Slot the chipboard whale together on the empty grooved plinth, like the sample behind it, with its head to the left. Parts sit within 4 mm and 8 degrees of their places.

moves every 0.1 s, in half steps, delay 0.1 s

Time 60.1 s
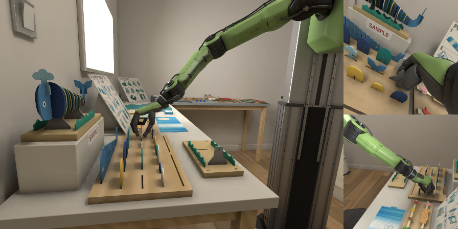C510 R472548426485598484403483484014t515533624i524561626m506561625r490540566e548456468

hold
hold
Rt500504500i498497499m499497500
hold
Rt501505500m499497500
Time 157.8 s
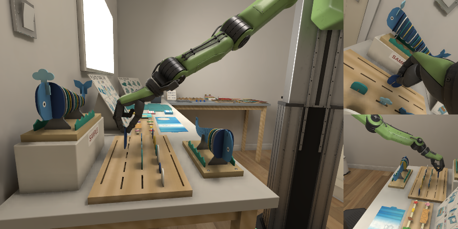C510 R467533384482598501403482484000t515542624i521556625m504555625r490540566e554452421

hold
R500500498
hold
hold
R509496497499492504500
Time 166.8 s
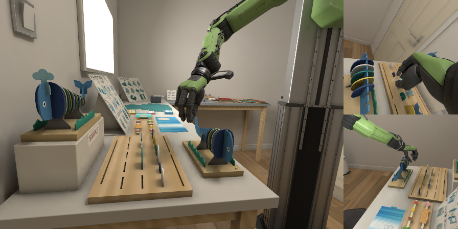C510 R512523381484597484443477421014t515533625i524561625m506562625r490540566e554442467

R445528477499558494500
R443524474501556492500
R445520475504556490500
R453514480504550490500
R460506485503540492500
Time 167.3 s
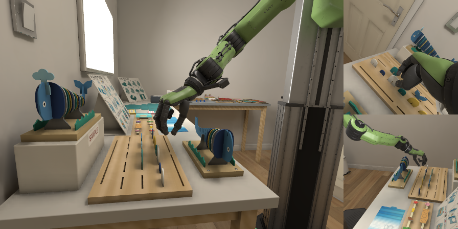C510 R499532376485599493410483461014t515533625i523561625m506562625r490540566e561458449

R471500493503528494500
R482498497501518496500
R490496500500510498500
hold
R498498500
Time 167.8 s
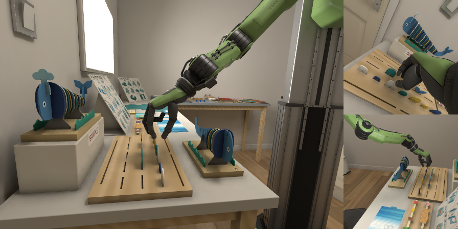C510 R493533374490599498402489483014t515533625i523561625m506562625r490540566e562460436

hold
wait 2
R500504500
R500518500e500518500
R502534500e500536502
R502542500e500544502
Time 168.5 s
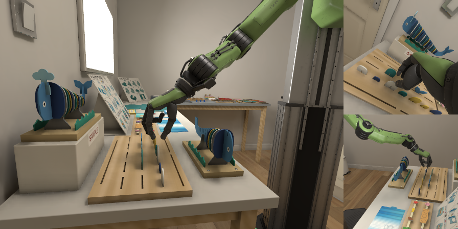C510 R492534374490599498402489483014t515533625i524561625m506562625r490540566e562461435

R500538500e500542502
R500528500e500530500
Re500514500
hold
hold
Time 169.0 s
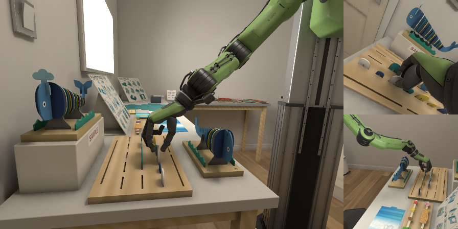C510 R492543374490599498402489483014t515533625i523561625m506562625r490540566e562470436

hold
Rt501504500i499498500m499498500
Rt501506499m499497500
Rt501506499i499498500
Rt501507499i499497500m499497500
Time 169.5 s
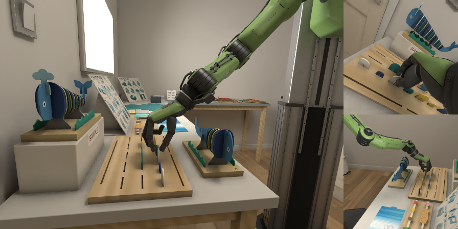C510 R492543374490599498402489483009t515536624i523560625m505560625r490540566e562470436

Rm499497499
Ri499496499m499496499
Rt500503499i499495498
Rt500505498i499495498
Rt500507497i499495498m500497499
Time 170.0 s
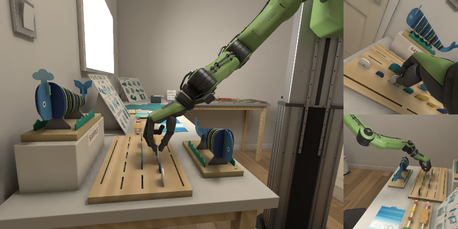C510 R492542374490599498402489483000t516541624i521556625m504556625r490540566e562470436

Rt500509497
hold
Ri500496499m501497499
R500498500i501497499
R500490500e500490500
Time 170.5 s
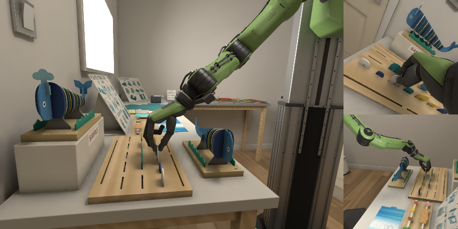C510 R492542374490599498402489483000t516542623i521556625m504556625r490540566e562470436

R500474500e500474500
R500460500e500460498
R500460500e500460498
R500470500e500470500
hold
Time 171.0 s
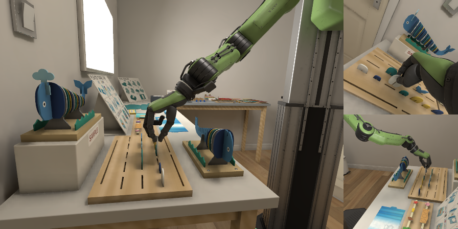C510 R492535373489599498402489483000t516542623i522557625m504556625r490540566e562463435

hold
hold
hold
hold
R512494504497488504500
R523488508496472510500
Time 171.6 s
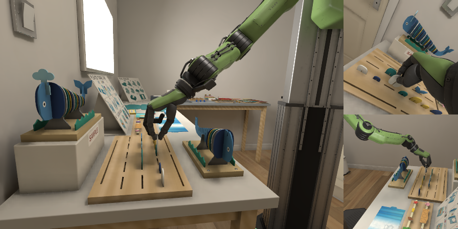C510 R492534373489599498402489483000t516542623i522557625m504556625r490540566e562461435

R534482514494456511500
R544474515494448513500
R550468516494444511500
R552464515494442509500
R553462513495442505500
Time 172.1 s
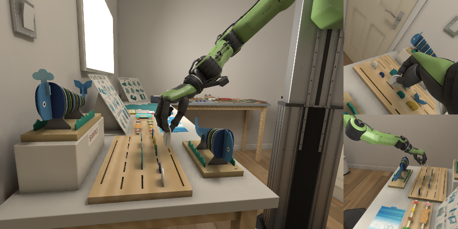C510 R501528377482598488417478448000t516542623i522557625m504556625r490540566e559455456

R551458512497442504500
R549456508500440502500
R548456504502440500500
R546456502504442499500
R547458500507442497500
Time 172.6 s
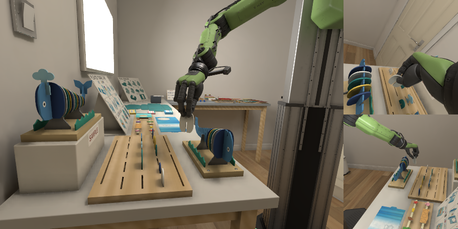C510 R514517378488597478457475413000t516542623i522557625m504556625r490540566e548434467

R548466502509442497500
R549476510508444499500
R547494524508450499500
R542510537508460501500
R533516536506474501500
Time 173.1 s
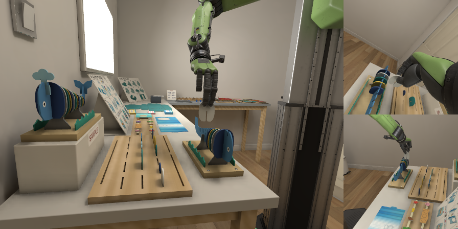C510 R528510381500598482506482402000t516542623i522557625m504556625r490540566e539415461

R520510526504484501500
R512506514
R505504507500498500500
hold
R502500502
